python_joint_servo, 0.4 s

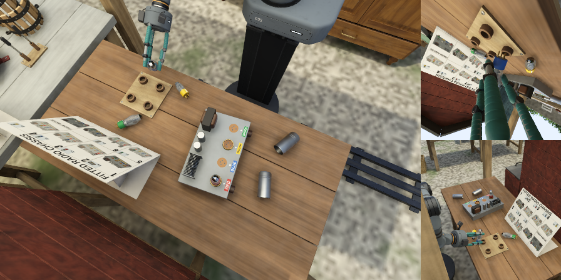R joints 67 20 66 126 -70 -69 108, 387 -365 118, 85 14 -51, -53 13 -84, 52. Torso joints 880. Base. Camera 743 122 820, -24 -17 -95, -46 89 -4
arm.servo_j([1.161, 0.357, 1.145, 2.201, -1.228, -1.201, 1.881])
arm.gripper.move(0.052)
torso.move(0.880)
base.move(0.000, 0.000, 0.000)

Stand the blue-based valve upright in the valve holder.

arm.servo_j([1.204, 0.303, 1.500, 1.844, -1.238, -1.643, 2.348])
arm.gripper.move(0.040)
